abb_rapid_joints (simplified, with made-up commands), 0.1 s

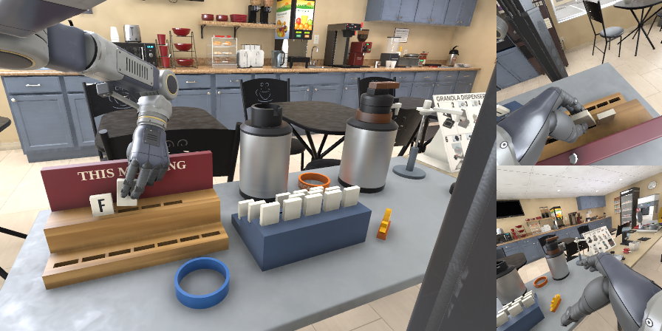R joints 29 -22 46 125 87 -87 -16, 298 -304 1049, 52 62 -58, 85 -45 28, 96, tips 15 -12 123, 21 106 124, 4 106 125, -13 107 122, -28 104 102. L joints 61 71 -105 66 86 -106 -130, 346 428 890, -13 36 -93, 84 54 9, 8, tips 15 -33 124, 24 -55 126, 6 -57 125, -11 -43 56, -22 -42 51. Torso joints 665. Base. Camera -141 107 1173, 91 14 -39, 16 -99 2
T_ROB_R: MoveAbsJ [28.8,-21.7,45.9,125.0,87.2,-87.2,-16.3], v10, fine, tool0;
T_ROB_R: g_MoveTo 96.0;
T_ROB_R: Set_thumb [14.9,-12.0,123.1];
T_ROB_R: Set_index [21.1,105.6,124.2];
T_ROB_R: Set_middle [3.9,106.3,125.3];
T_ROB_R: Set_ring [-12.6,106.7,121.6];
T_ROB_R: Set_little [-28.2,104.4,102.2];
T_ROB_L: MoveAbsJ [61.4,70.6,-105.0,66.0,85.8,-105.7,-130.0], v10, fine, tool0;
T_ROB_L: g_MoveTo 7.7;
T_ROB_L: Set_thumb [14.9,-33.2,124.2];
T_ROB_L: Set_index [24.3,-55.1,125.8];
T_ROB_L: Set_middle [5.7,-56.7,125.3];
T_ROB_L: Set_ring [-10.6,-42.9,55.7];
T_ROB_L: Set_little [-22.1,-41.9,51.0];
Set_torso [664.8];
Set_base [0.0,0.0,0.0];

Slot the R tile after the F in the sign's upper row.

T_ROB_L: MoveAbsJ [61.4,70.6,-105.0,65.9,85.7,-105.6,-130.0], v10, fine, tool0;
T_ROB_L: g_MoveTo 0.0;
T_ROB_L: Set_thumb [15.9,-44.2,121.2];
T_ROB_L: Set_index [22.3,-49.1,123.8];
T_ROB_L: Set_middle [5.5,-51.9,123.2];
T_ROB_L: Set_ring [-10.8,-43.2,55.3];
T_ROB_L: Set_little [-21.7,-41.9,51.0];
Set_base [0.1,0.0,0.0];
